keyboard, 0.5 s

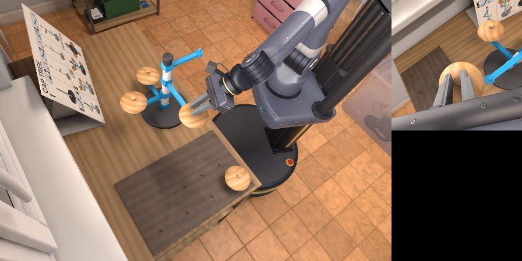R 95 714 476, -64 76 -14, -21 0 98, 16. Base. Camera 1005, 12 87 48, 99 -13 0

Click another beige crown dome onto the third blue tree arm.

> a12 f3 w60 j1 x8
